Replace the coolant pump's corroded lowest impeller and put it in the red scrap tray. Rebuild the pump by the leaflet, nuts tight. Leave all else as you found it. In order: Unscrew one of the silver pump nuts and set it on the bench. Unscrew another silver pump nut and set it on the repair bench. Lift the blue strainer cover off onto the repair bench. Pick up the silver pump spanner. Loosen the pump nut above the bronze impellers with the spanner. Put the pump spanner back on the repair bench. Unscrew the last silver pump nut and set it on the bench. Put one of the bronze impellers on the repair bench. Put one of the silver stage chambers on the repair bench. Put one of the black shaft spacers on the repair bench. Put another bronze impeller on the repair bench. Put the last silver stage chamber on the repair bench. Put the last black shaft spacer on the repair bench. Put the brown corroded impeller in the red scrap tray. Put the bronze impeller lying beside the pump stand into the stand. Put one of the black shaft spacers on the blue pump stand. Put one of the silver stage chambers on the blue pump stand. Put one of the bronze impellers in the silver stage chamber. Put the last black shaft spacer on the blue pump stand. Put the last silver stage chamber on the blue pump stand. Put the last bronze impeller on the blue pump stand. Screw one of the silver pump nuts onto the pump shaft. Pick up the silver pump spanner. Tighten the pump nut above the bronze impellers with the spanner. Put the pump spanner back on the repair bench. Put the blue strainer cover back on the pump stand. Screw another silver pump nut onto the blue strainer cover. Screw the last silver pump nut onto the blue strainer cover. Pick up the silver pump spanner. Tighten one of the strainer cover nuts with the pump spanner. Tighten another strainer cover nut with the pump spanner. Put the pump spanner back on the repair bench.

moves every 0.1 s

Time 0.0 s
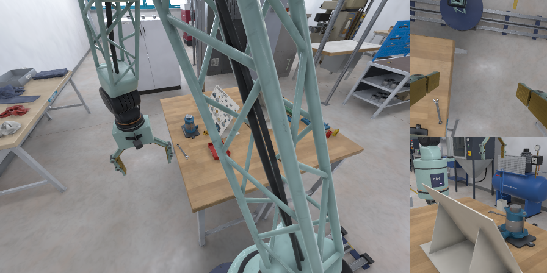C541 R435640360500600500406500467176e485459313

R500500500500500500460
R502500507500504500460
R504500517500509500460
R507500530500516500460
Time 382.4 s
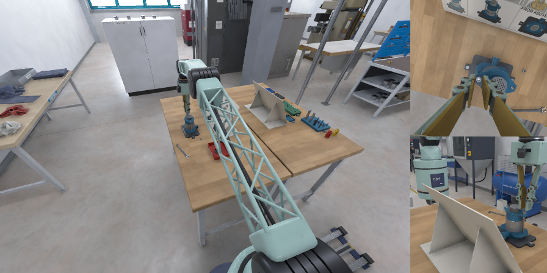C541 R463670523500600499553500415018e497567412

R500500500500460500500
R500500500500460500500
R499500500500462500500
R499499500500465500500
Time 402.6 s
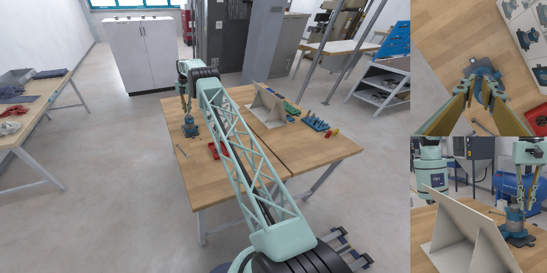C541 R463670523500600500596500472018e497567411

R500504500500485500500
R500509500500493500500
R500515500
R500514500
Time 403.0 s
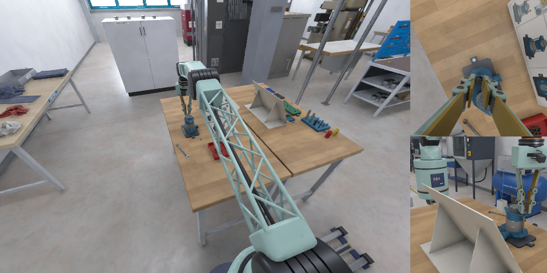C541 R463675523500600499598500482018e497569412

R500507500500501500491
hold
hold
hold
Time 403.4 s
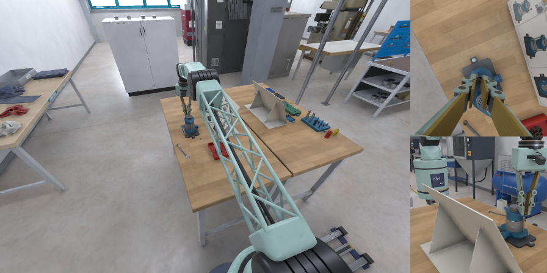C541 R463676523500600500598500481012e497570412

hold
hold
R500500500500509500496
R500500500500519500500
R500500500500529500500
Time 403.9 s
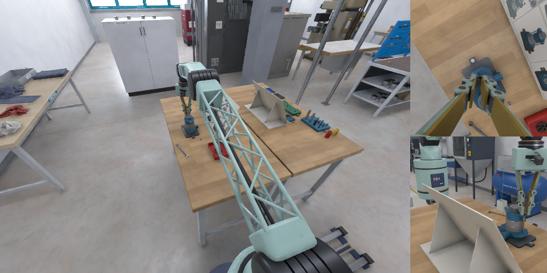C541 R463676523500600499595500467012e497569412

R500500500500536500500
R500500500500539500500
R500500500500539500500
R500500500500539500500
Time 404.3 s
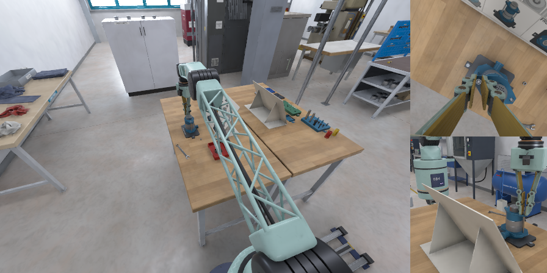C541 R463676523500600500561500421012e497569412

R500500500500539500500
R499501500501540499500
R499501500501540499500
R499501500501539499500
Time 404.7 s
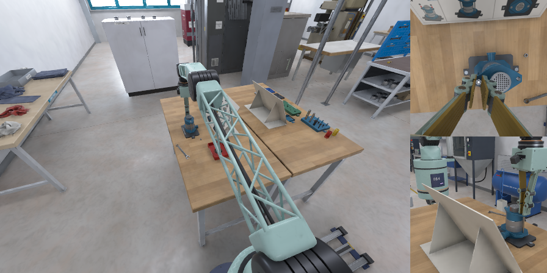C541 R463676523500600499514499401012e497570412

R499501500501539500500
R499501500501539500500
R499501501500539501500
R499501501500539501500
